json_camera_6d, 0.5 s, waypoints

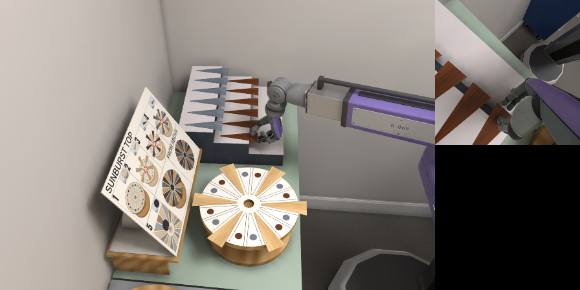R 143 -32 1458, -68 48 55, 73 49 47, 22, tips 15 29 122, 24 66 123, 6 66 123, -9 31 78, -18 33 70. Base. Camera 1109, -4 -72 -69
{"arm": {"position": [0.143, -0.032, 1.458], "rotation": [0.049, -0.723, 0.689, 0.733, 0.494, 0.467], "gripper": 0.022, "thumb": [0.015, 0.029, 0.122], "index": [0.024, 0.066, 0.123], "middle": [0.006, 0.066, 0.123], "ring": [-0.009, 0.031, 0.078], "little": [-0.018, 0.033, 0.070]}, "base": [0.000, 0.000, 0.000]}

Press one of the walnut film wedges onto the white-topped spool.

{"arm": {"position": [0.133, -0.038, 1.453], "rotation": [0.044, -0.722, 0.691, 0.736, 0.491, 0.466], "gripper": 0.011, "thumb": [0.015, 0.034, 0.122], "index": [0.024, 0.061, 0.123], "middle": [0.006, 0.060, 0.123], "ring": [-0.009, 0.031, 0.077], "little": [-0.018, 0.033, 0.070]}, "base": [0.000, 0.000, 0.000]}
